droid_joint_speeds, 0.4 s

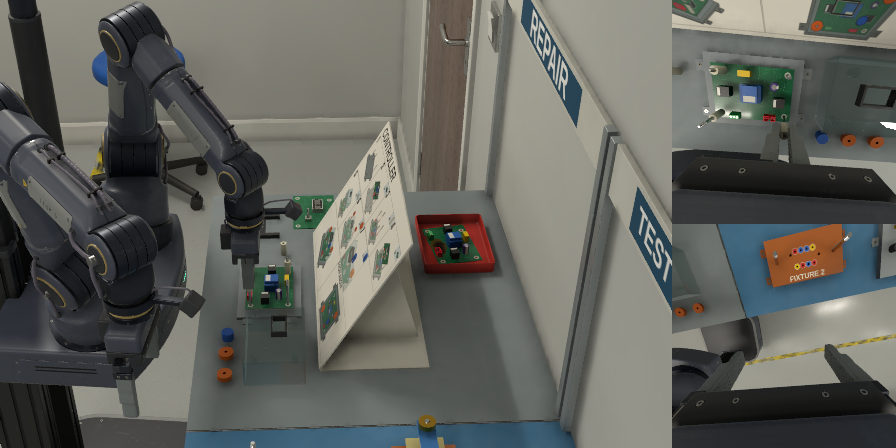R joints 30 -8 -13 96 -17 78 -41, 251 -497 1065, 0 0 -100, 0 -100 0, 110. L joints -74 44 -36 104 13 53 41, 332 -72 925, 0 0 -100, 11 -99 0, 11. Torso joints 481. Base. Camera 596 -1493 2002, -6 83 -55, 100 7 0

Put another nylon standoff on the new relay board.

[0.00, 0.00, 0.00, 0.00, 0.00, 0.00, 0.00, 0.00, 0.01, 0.01, 0.01, 0.00, 0.01, -0.02, 0.00, 1.00, 0.000, 0.000, 0.000, 0.000]
